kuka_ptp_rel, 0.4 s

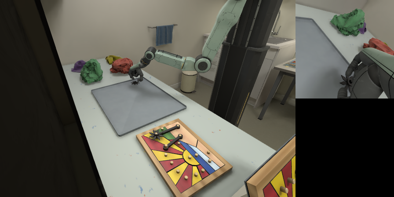R joints 47 10 94 -14 -68 22, 453 -439 55, 1 -2 -100, 37 -93 3, 20, tips 22 29 129, 23 83 130, 8 53 89, -13 48 80. Torso joints 714. Base. Camera 940 547 566, -44 -73 -53, -85 52 -2

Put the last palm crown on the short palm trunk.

PTP_REL {A1 5.59, A2 3.66, A3 -6.42, A4 3.76, A5 4.05, A6 -6.13}
GRIP(19.7)
